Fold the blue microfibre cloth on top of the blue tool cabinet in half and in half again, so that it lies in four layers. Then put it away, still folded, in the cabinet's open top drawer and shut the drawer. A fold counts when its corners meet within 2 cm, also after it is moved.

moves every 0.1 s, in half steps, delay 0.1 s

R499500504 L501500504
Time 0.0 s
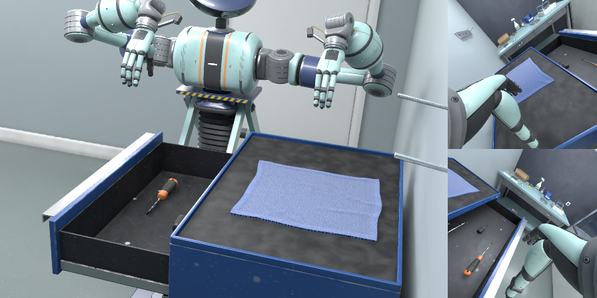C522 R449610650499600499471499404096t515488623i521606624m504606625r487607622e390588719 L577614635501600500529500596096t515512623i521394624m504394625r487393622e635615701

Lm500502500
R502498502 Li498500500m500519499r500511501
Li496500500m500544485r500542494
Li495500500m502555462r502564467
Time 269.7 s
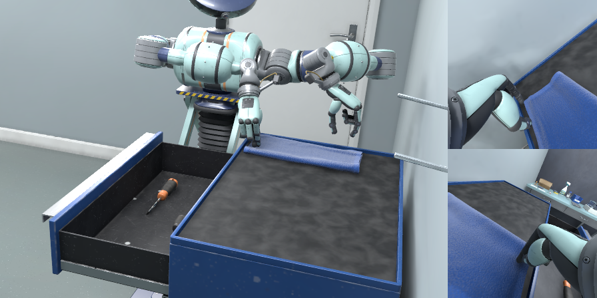C522 R534651634520598495481499402000t508551622i518542622m506546566r490543556e451599690 L595639635500600500407500536022t515479624i515427626m506456574r490460566e634602701

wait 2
R501500504m500499498
hold
R501502504
Rm500499498
hold
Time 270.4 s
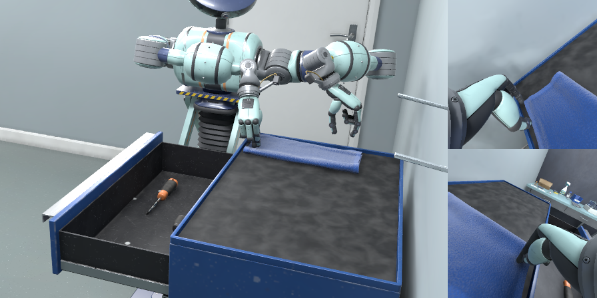C522 R534651634520598495481499402000t507551622i518542622m506547566r490543556e451599690 L595639635500600500407500536022t515479624i515427626m506456574r490460566e634602701

hold
R500500500
R497502493
R496502487502502500500
R495502485
R495502485
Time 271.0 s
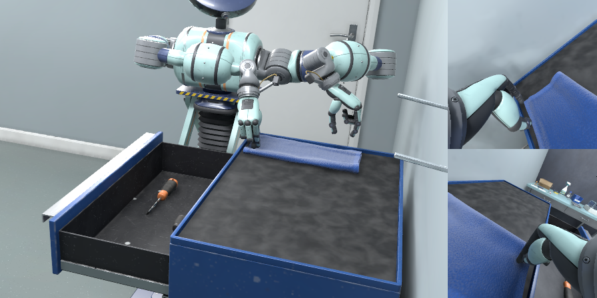C522 R533651632520598495480499402000t507551622i518542622m506547566r490543556e451599690 L595639635500600500407500536022t515479624i515427626m506456574r490460566e634602701

R495502485
R496502487
hold
hold
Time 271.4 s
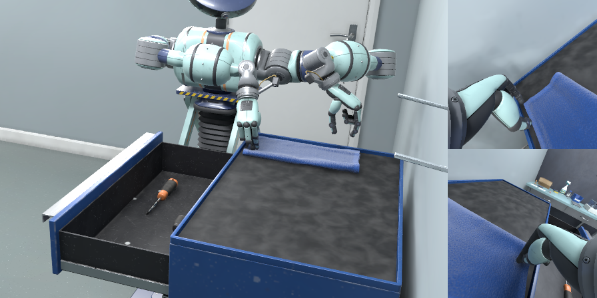C522 R533651629520598496480500402000t507551622i518542622m506547566r490543556e452600690 L595639635500600500407500536022t515479624i515427626m506456574r490460566e634602701

hold
R500482502
R499464504498498498500
R498454514
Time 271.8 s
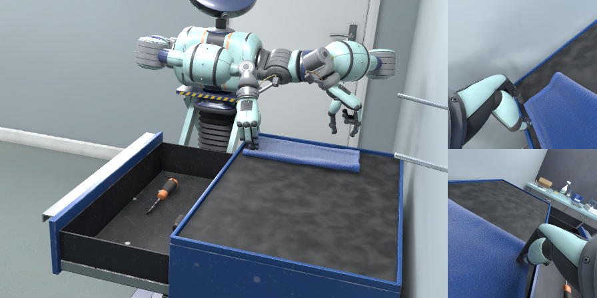C522 R533650629520598496480500402000t507551622i518542622m506547566r490543556e452599690 L595639635500600500407500536022t515479624i515427626m506456574r490460566e634602701

R495452528
R496454536
R496460534
R498476522t508493502i499508503m500497501r500499503
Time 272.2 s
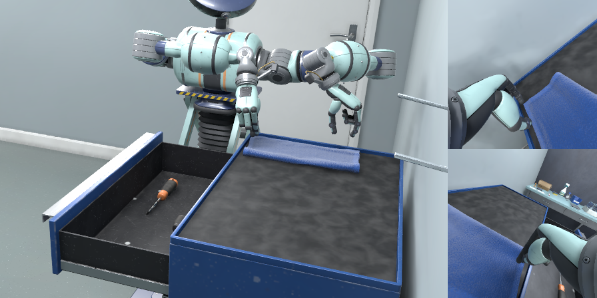C522 R532640633521598495481499402000t507551622i518542622m506547566r490543556e449594691 L595639635500600500407500536022t515479624i515427626m506456574r490460566e634602701

R500490510m500497504r500498506
Rt508501499i500501500m500498501r500499503
Rt507498501i500503501
Rt507499501m501500500r499500500
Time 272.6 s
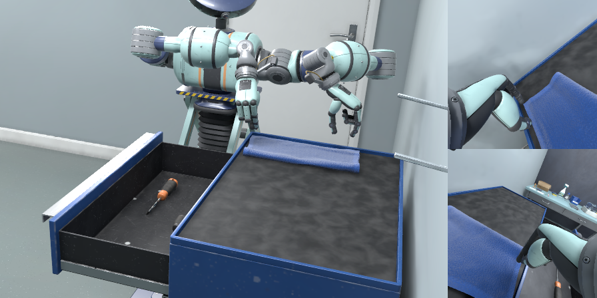C522 R531638635521598495481499402000t508549622i518543623m506544568r490541560e448592692 L595639635500600500407500536022t515479624i515427626m506456574r490460566e634602701

Rt504497501i500507503m500499501r500500501
Rt502485504i499521506m500498511r500498505
Rt501470505i501541506m498507535r500498527
Rt500453504i502553502m498535553r498520553
Rt504459500i505543496m498557544r497555555
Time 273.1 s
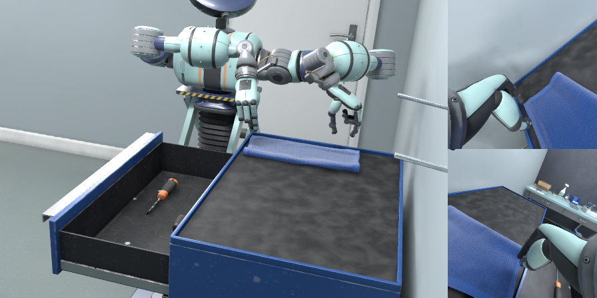C522 R531638635521598495481499402014t509530626i518572629m506544591r490537577e448592692 L595639635500600500407500536022t515479624i515427626m506456574r490460566e634602701

Rt506469497i503524495r498566533
Rt505481496i502511497
Rm500514500r500519499
Ri500501500m500509500r500507499
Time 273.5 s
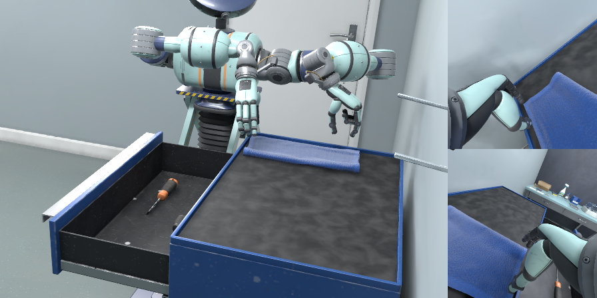C522 R531638635521598495481499402093t514493624i522605625m504597625r487600623e448592692 L595639635500600500407500536022t515479624i515427626m506456574r490460566e634602701

Rt501498500i499500500
Re504490503
R502498502e508466512
Re511456516
